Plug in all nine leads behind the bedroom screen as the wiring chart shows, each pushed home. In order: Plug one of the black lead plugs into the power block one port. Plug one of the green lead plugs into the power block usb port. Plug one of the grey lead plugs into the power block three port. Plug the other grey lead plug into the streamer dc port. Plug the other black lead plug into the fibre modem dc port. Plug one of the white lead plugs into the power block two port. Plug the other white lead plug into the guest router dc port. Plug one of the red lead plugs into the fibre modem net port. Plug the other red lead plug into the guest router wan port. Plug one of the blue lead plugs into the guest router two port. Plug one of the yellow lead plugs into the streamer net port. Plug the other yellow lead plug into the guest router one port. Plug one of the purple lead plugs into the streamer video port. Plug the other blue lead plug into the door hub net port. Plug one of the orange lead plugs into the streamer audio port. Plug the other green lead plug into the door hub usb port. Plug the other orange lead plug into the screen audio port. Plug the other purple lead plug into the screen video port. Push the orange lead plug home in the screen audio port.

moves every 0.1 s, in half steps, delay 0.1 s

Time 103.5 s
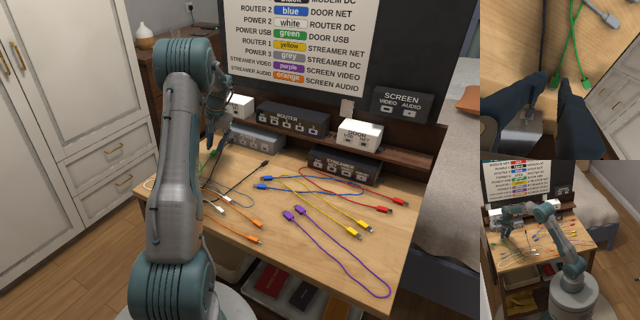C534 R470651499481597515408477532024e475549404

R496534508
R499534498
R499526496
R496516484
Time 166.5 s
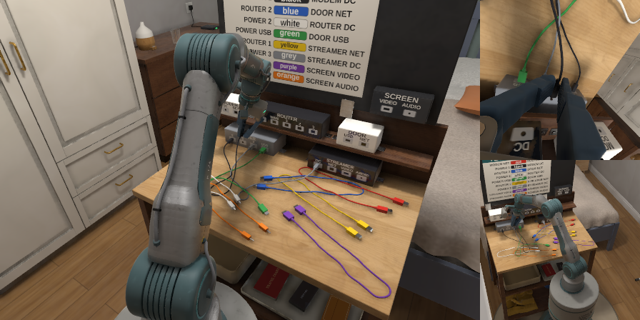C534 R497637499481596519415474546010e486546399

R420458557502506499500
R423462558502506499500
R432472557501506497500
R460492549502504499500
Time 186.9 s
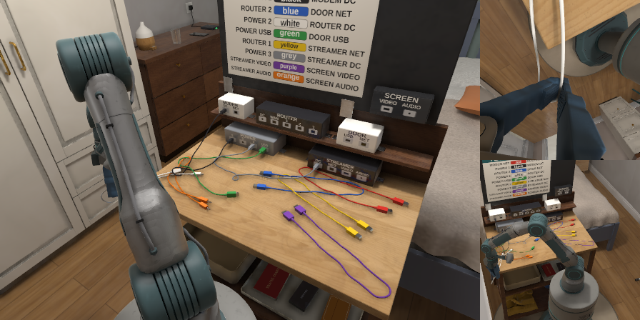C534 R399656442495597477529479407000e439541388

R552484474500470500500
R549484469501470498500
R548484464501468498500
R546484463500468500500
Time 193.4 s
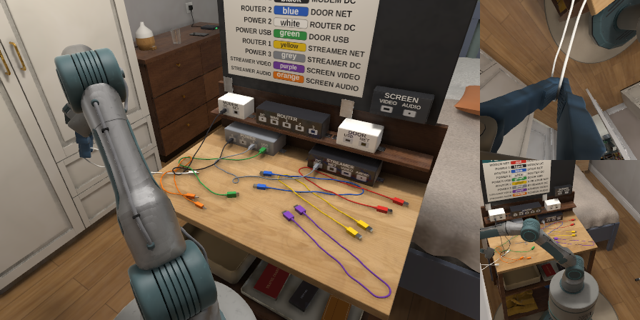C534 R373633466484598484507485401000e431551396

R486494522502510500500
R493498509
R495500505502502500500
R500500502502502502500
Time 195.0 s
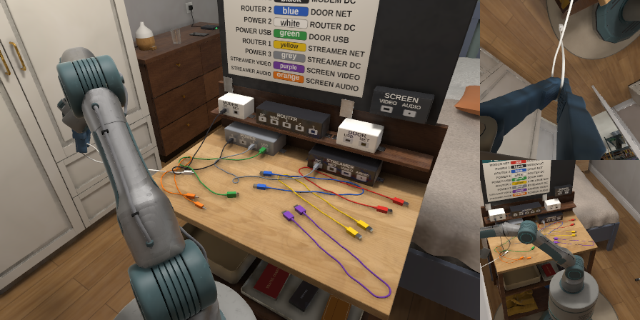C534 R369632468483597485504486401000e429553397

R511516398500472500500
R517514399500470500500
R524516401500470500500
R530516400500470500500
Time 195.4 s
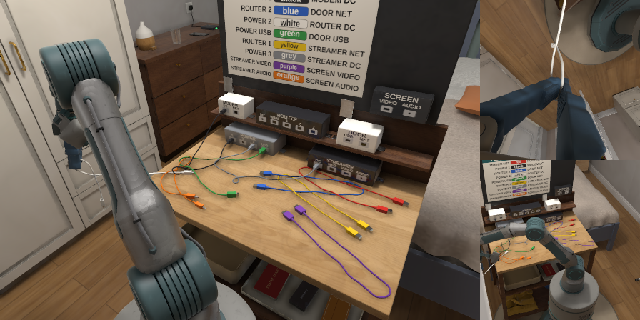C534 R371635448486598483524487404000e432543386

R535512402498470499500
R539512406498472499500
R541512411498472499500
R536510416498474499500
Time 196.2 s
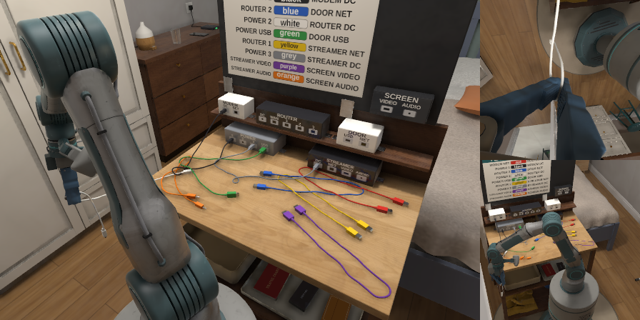C534 R384640414493598480557487419000e442530365

R512504454499486499500
R511504455500488500500
R510502462500490500500
R509502472
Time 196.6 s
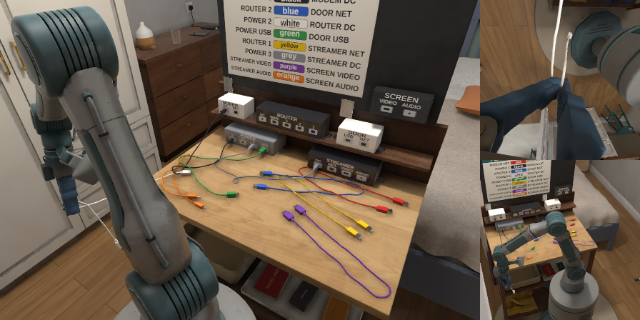C534 R386640405495598479564487425000e444528361

R505502485500496500500
R502502490
R502502493500498500500
hold
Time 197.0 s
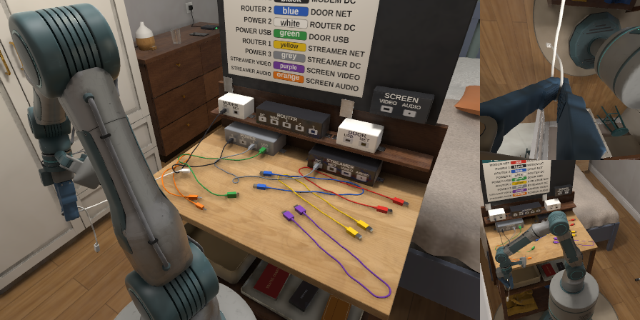C534 R387641401496598479567487427000e445527359

hold
hold
hold
hold
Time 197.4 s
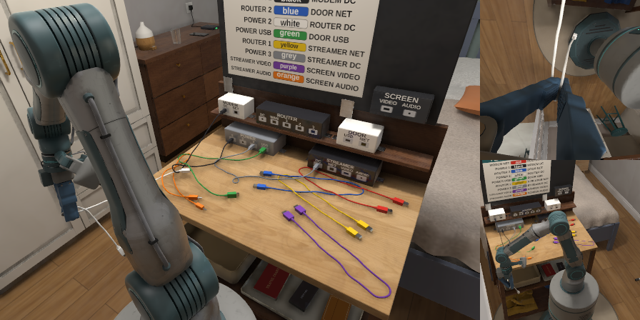C534 R387641401496598479567487427000e445527358

hold
hold
hold
R508502482500494500500
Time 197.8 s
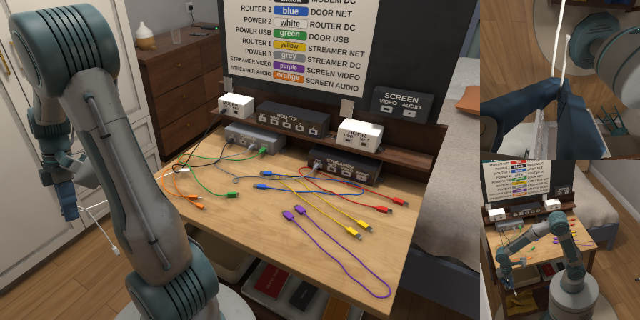C534 R387641401496598479567487427000e445527358

R518502469500486500500
R523500459500482500500
R526500459500482500500
R526502458500482500500
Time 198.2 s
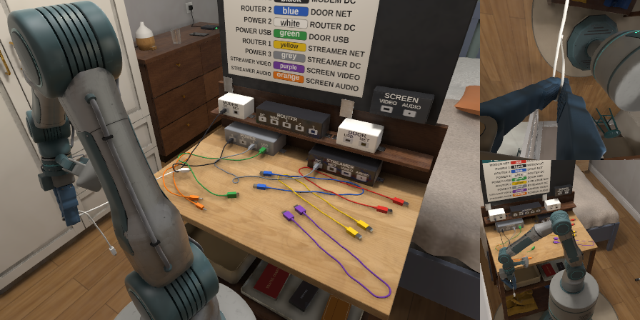C534 R390641396498598478573487433000e447526355

R523500460500482500500
R519500466500486500500
R513502476499490498500
R508502486
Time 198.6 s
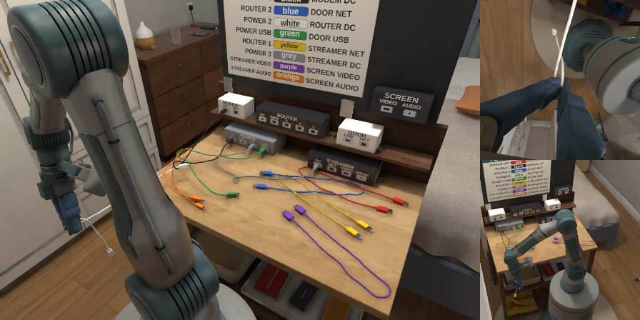C534 R395641389500598478580487442000e451524351

R504502491498498501500
R503500494498498501500
R503500496500498500500
hold
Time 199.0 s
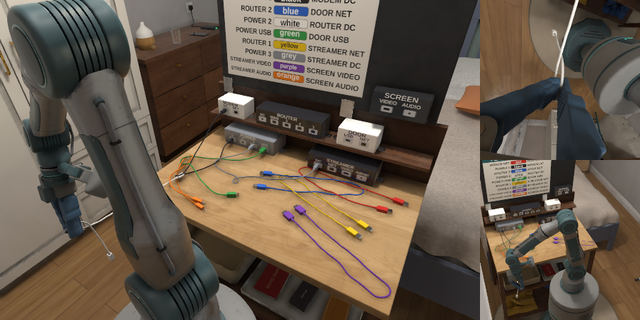C534 R396641387501597477582486444000e452524350

R501502497
hold
hold
hold
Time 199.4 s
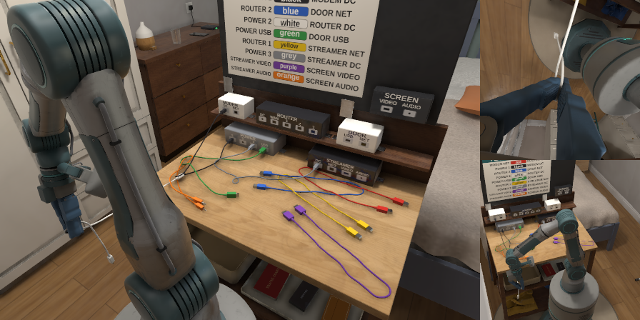C534 R396641387501597478582486444000e452524350

hold
hold
R489508488500502500500
R475516479500506500500
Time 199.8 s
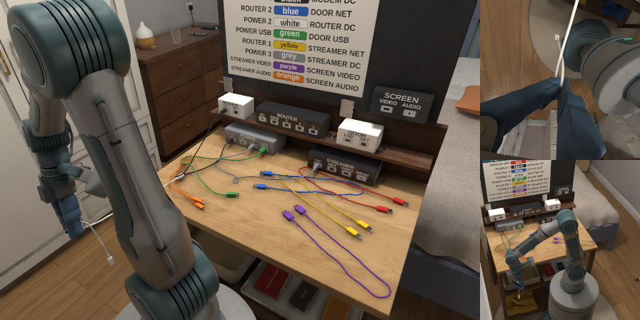C534 R396641387501597478582486444000e452524350

R467522472500506500500
R469524472500506500500
R471522473500506500500
R469522474501508502500
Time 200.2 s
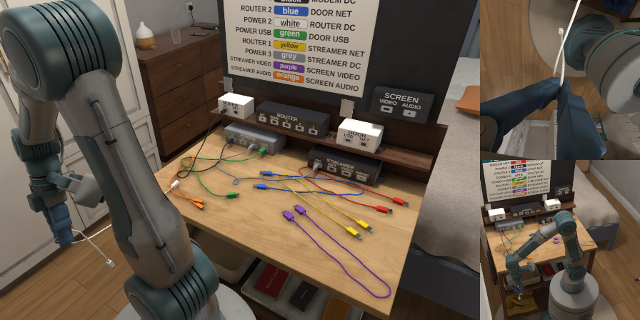C534 R390645382501597478580486441000e448525351

R468522472501508502500
R470522474500506500500
R476516480500504500500
R483512485501504502500
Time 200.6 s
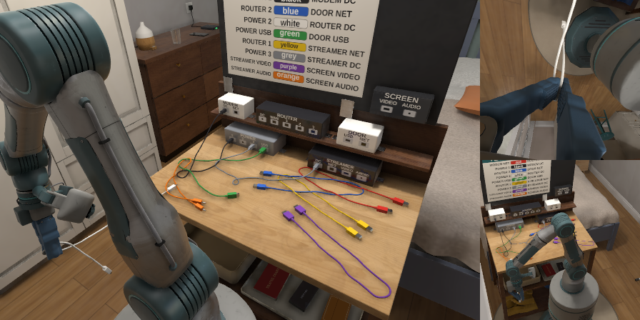C534 R383649377500598478577486437000e444526351

R491508489
R494506492
R497504495498500501500
hold
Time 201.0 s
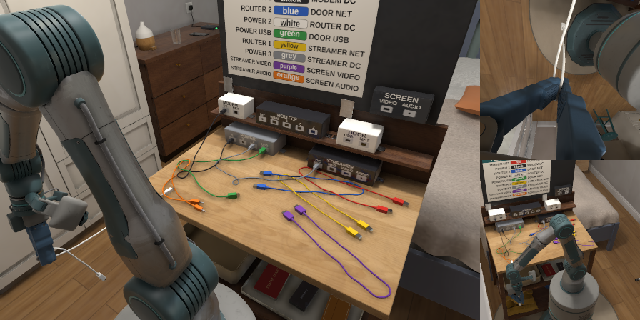C534 R381651375499598479576487436000e442527351

hold
hold
hold
hold
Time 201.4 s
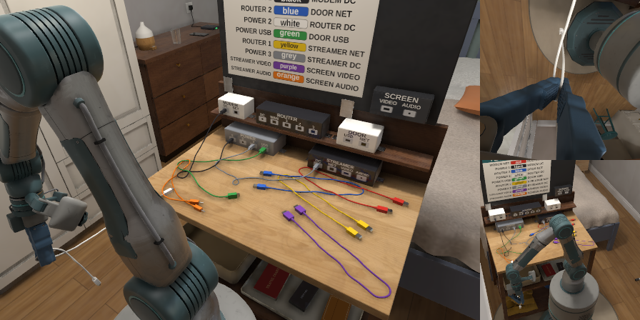C534 R380651375499597478576486436000e442527352

hold
hold
hold
E498500
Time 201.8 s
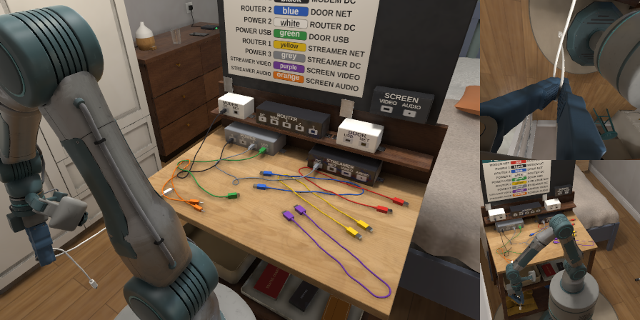C534 R380651375499597478576486436000e442527352

E483500
E454500
E419500
E387500
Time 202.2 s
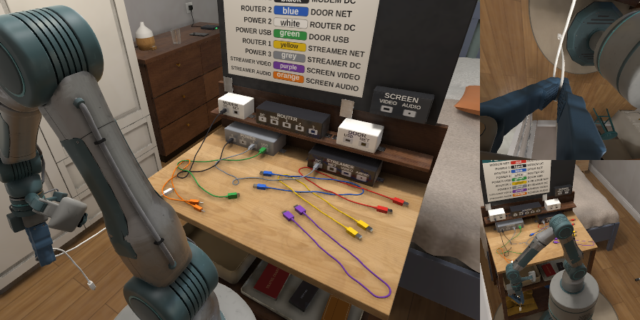C534 R380651375499597478576486436000e442527352

E369500
E366500
E380500
E409500
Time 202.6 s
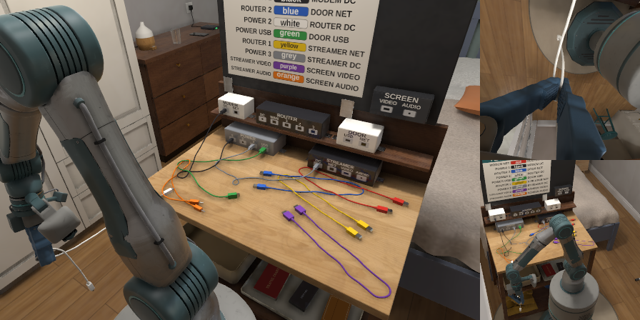C534 R380651375499597478576486436000e442527352

E445500
hold
hold
hold
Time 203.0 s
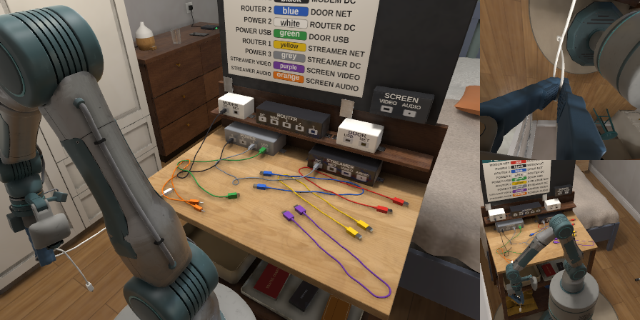C534 R380651375499597478576486436000e442527352

hold
hold
hold
R503476506500508500500
R504450513501516499500
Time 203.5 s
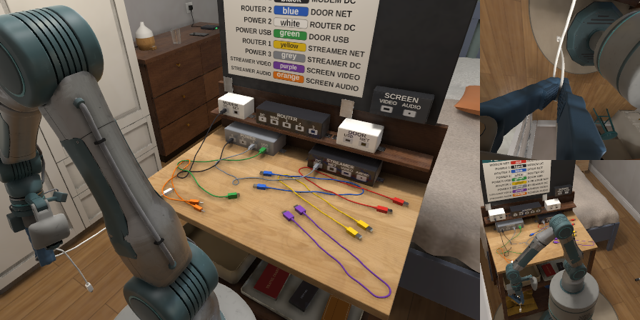C534 R380651375499597478576486436000e442527352

R508420523501524499500
R510404527499528499500
R513396533499530499500
R514396537500532497500
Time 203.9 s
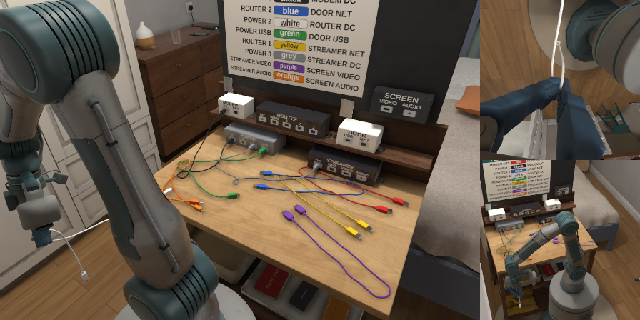C534 R382636379496598478565486425000e450524347

R518400543500532497500
R524404548499532497500
R531408556499532497500
R533412560499532497500
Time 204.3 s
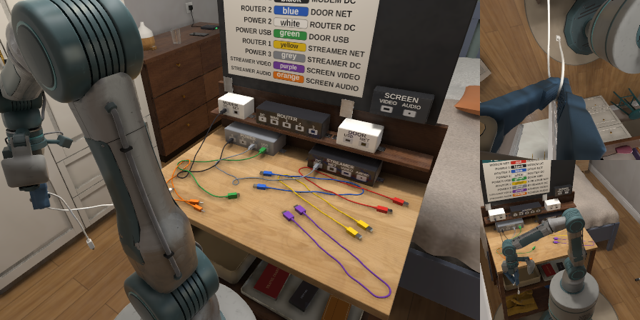C534 R385615388492598479546485412000e459523343

R537416563499532497500
R539420564501532498500
R540428563501530498500
R542438562500528498500
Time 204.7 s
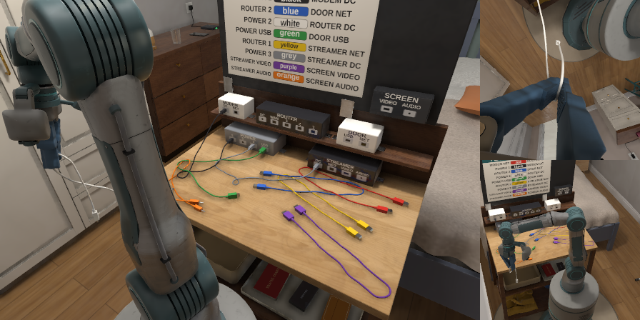C534 R393596401488597481524484404000e462522343

R542446562500526498500
R545448562500526498500
R546450563500526498500
R545450563500526498500
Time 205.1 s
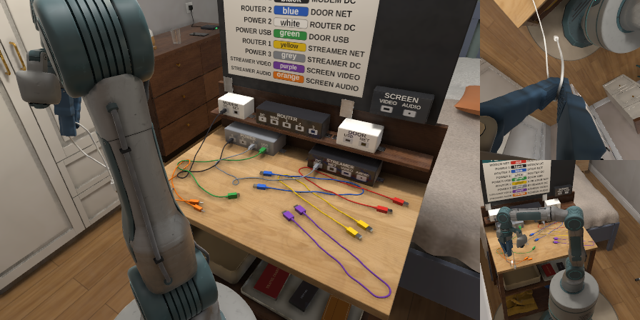C534 R402584414485597483505484401000e462522345

R544452559500524498500
R540458553500522498500
R529470537500516498500
R518484522500510498500
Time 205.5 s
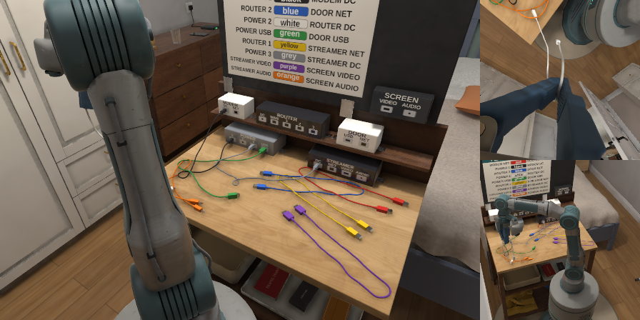C534 R411574427483597485487483402000e461523351

R508492509
R505496503502502500500
hold
R504500497
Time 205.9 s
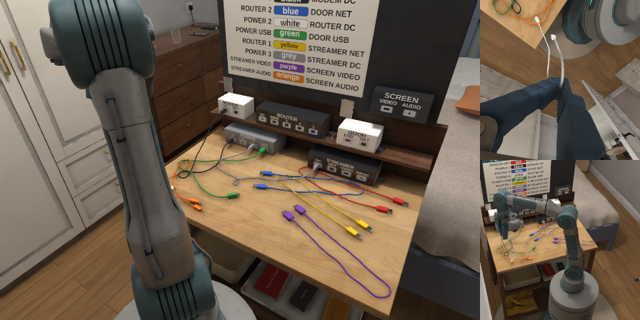C534 R413571431483598486482483403000e461524354

hold
hold
R502502498
hold
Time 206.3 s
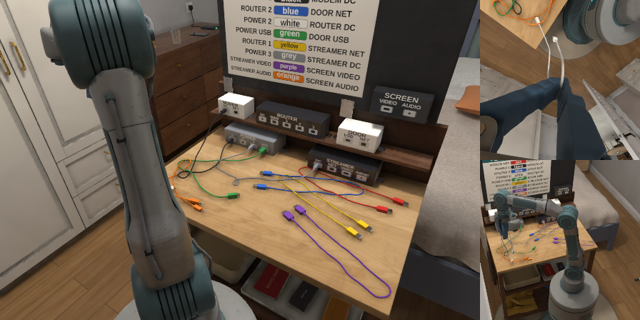C534 R413571431483598486482483403000e461524354

hold
hold
hold
R498486502501506504500
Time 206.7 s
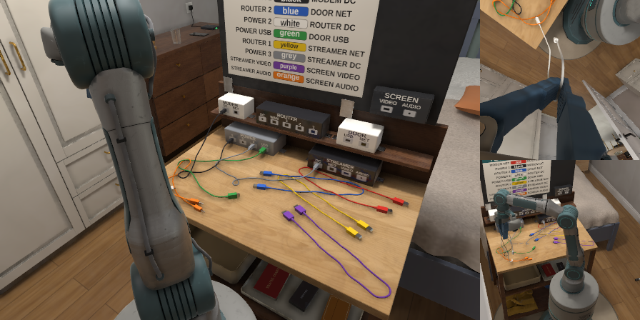C534 R413571431483598486482483403000e461524354

R496468509504514507500
R497456513507518511500
R497452513507518511500
R496450514506518513500
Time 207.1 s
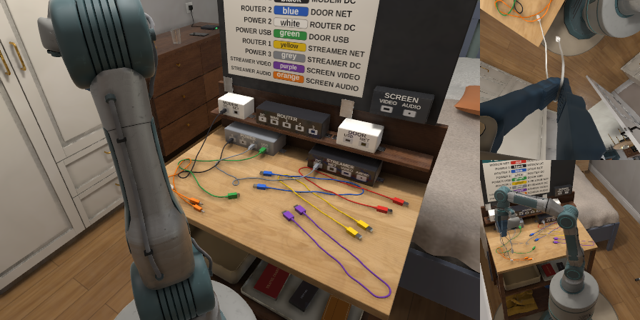C534 R413565433478597490475484404000e461524354

R494454515506518511500
R497468510505514507500
R499482503504508505500
R500492500
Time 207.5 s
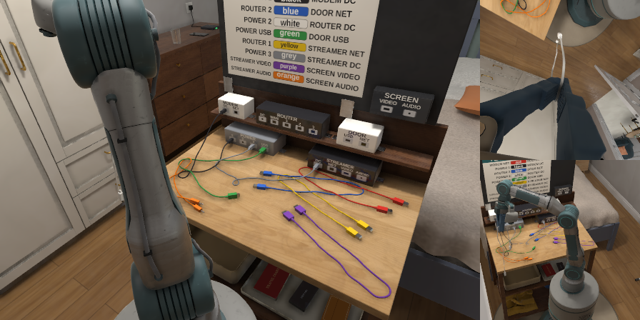C534 R412556436471596496465486407000e462524354

R501494497503502501500
R499498498
R501498497
hold
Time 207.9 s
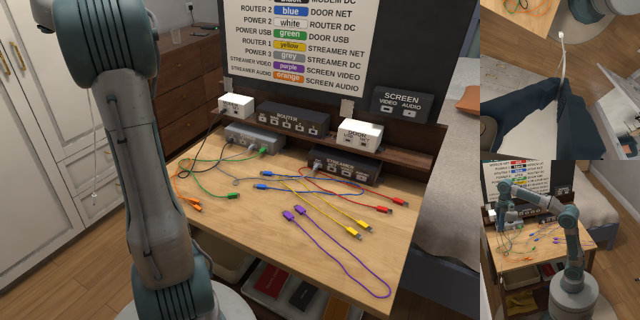C534 R411555436470595498463487408000e462524353

hold
hold
hold
hold
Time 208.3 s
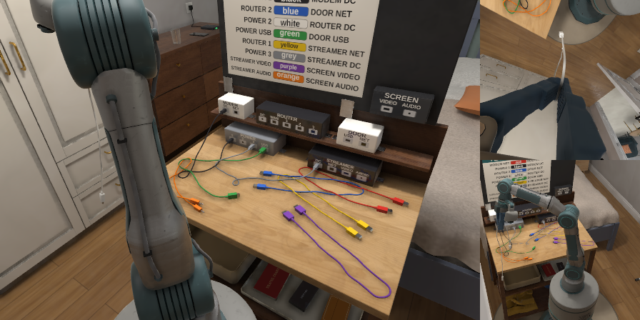C534 R412554437470595498463487408000e462524353

hold
hold
hold
hold
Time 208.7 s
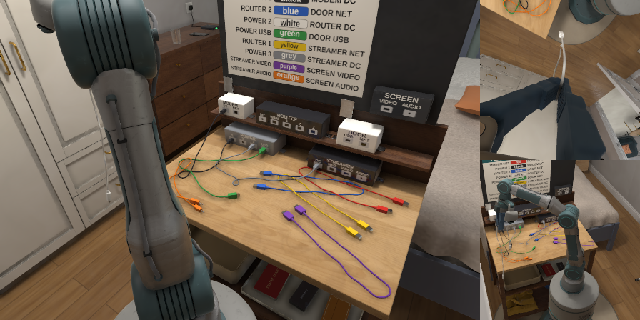C534 R412554437470595498463487408000e462524353

hold
hold
hold
hold
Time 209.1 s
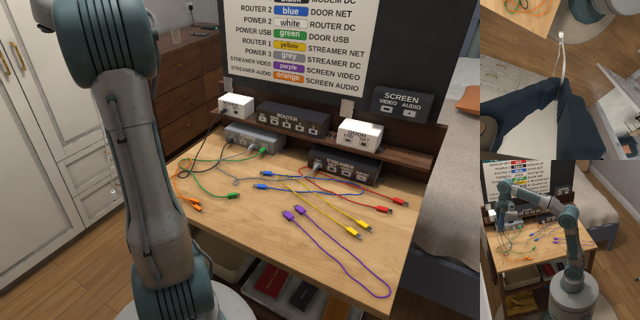C534 R412554437470595498463487408000e462524353

hold
hold
hold
hold
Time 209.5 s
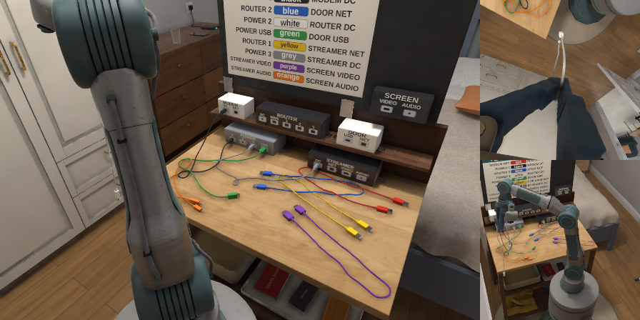C534 R412554437470595498463487408000e462524353

hold
hold
hold
hold
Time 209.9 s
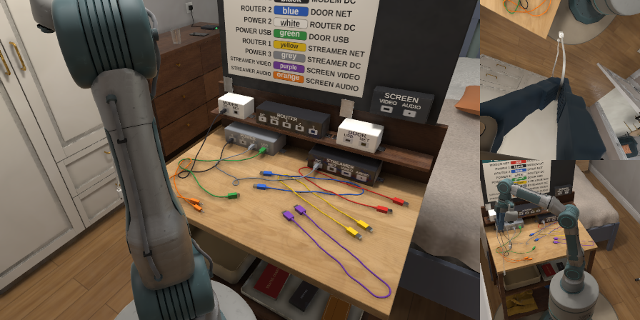C534 R412554437470595498463487408000e462524353

hold
hold
hold
hold
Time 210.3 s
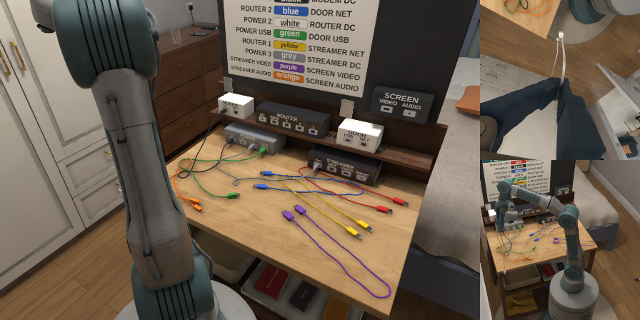C534 R412554437470595498463487408000e462524353

hold
hold
hold
hold
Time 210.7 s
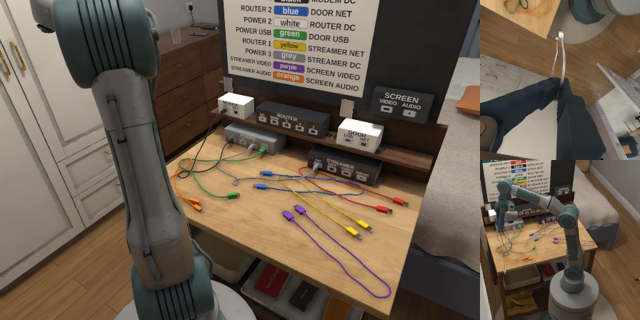C534 R412554437470595498463487408000e462524353

R528502494503502497500
R559502489505504491500
R592500485508506488500
R607502484509508485500
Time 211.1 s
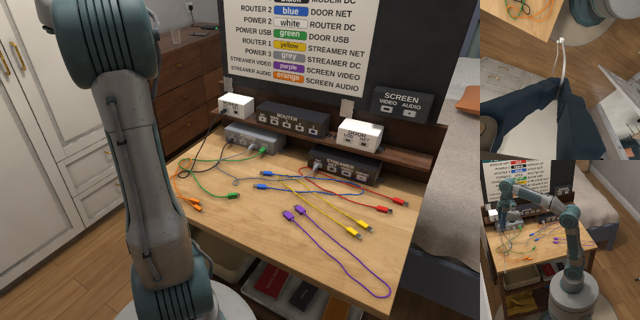C534 R417555436472596500462489408000e464523350

R616502484510508482500
R617502485509508481500
R617502484508508480500
R618502482508508480500
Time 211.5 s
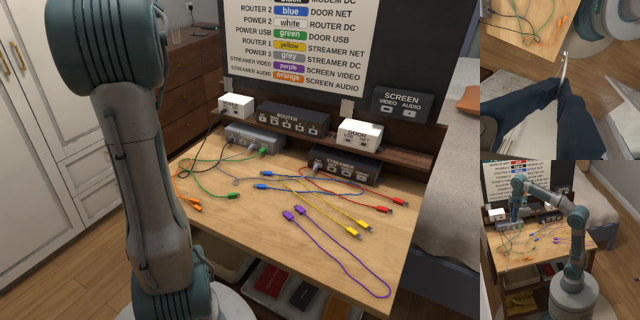C534 R440555433483598507456499410000e468522340

R619502478509506482500
R615504475507506483500
R610506470504504487500
R605506467503504489500
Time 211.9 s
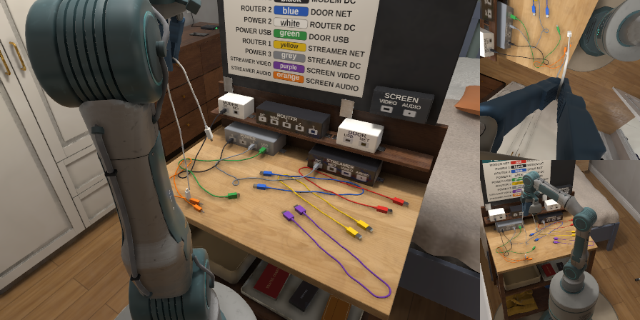C534 R463555429494599513453509412000e469522331

R603506463502502492500
R599506460
R597508457502502495500
R596510455
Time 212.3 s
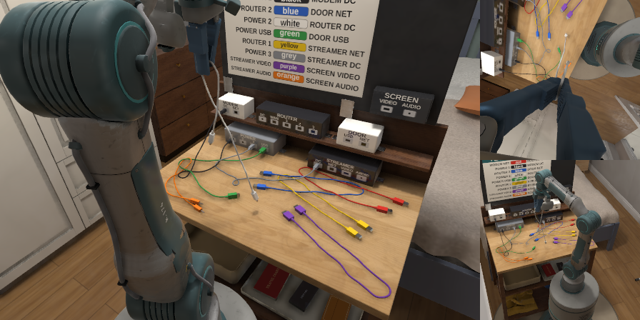C534 R485556422498599515452513413000e467522324

R595510453
R595510453499500498500
R595510453
R593510454
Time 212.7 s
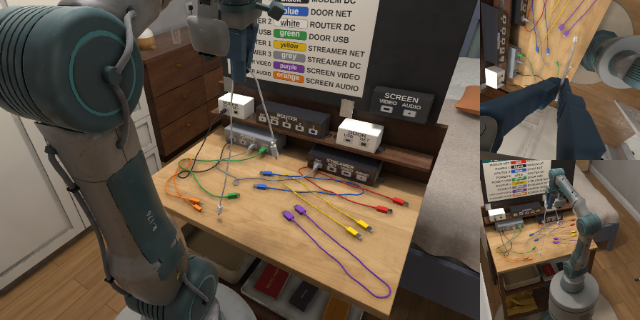C534 R504558413499599516451514414000e462523323

R588510457
R580508459
R559506470
R535504481
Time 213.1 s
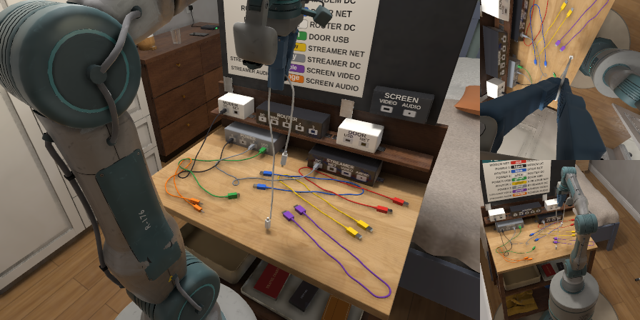C534 R522559404499599516451513414000e461522327

R518504490
R508502493
R503502496
R501502497
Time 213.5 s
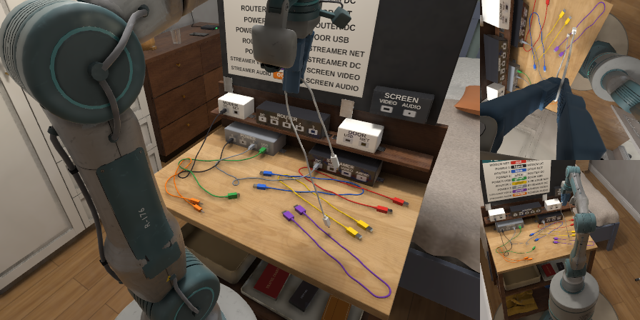C534 R528560402500599515451513414000e462522328

hold
hold
hold
hold
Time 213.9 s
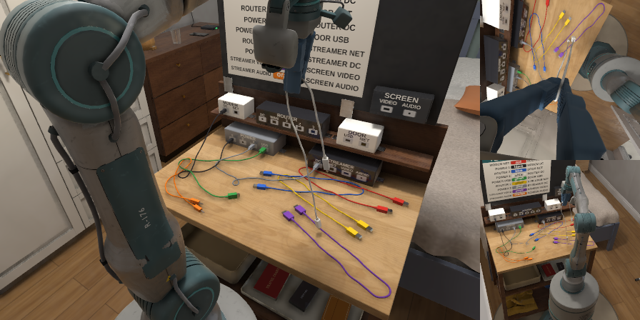C534 R528560401500599515451513414000e462522329

hold
hold
hold
R495502498
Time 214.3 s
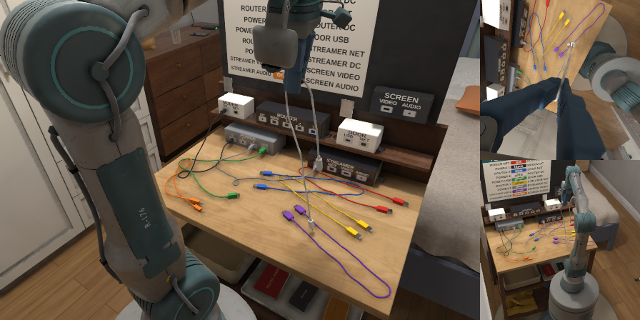C534 R528560401500599515451513414000e462522329

hold
hold
hold
hold
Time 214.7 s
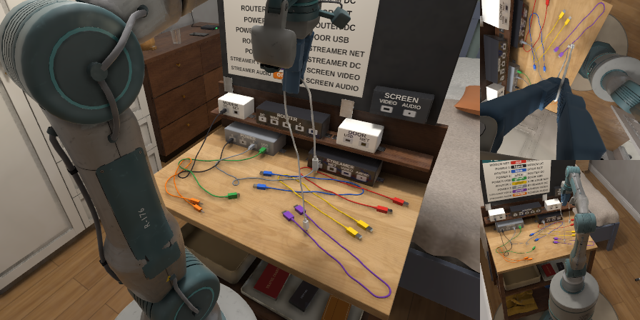C534 R527560401500599515451513414000e462522328

hold
hold
hold
hold
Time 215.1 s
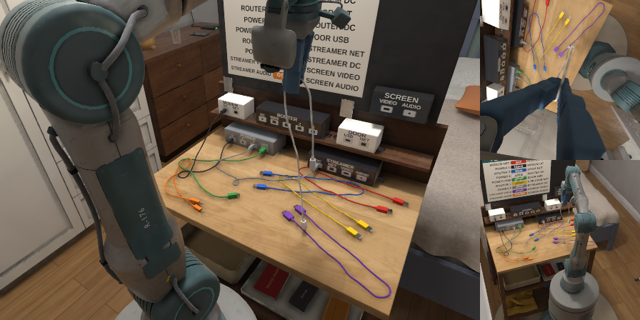C534 R527560401500599515451513414000e462522328

hold
hold
hold
hold
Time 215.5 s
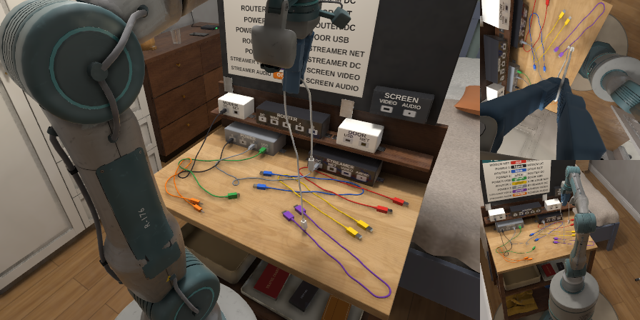C534 R527560401500599515451513414000e462522328

hold
hold
hold
R478502489
